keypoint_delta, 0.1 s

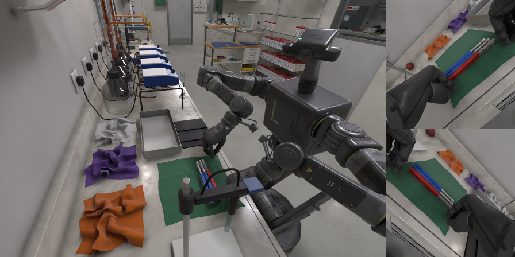R 94 519 555, -4 100 -2, -90 -5 -43, 0, tips 13 45 122, 22 51 125, 3 51 125, -12 51 122, -27 53 109. L 144 519 362, -5 100 0, 99 5 10, 0, tips 13 -46 121, 23 -51 126, 3 -49 125, -12 -51 122, -28 -53 109. Base. Camera 547, 1 57 82, 100 -2 0

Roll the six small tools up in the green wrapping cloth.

R500500500505501502496500498t501500500i501500500m500500500r500500500l500500500 L500500500t500502500i501499500m500498501r500500500l500499500 B500500500
